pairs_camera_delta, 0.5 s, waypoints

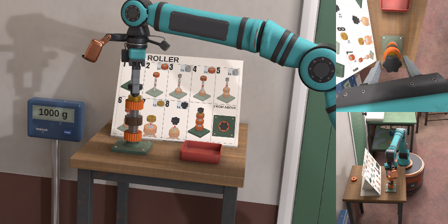R -100 -76 1643, -6 97 24, 10 25 -96, 60. Base. Camera 528, 6 -97 -24

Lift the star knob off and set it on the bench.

position x=+0 y=+0 z=+0 rotation rx=-4.1 ry=+70.4 rz=+17.8 | base forward=+0 left=+0 turn_left=+0.0
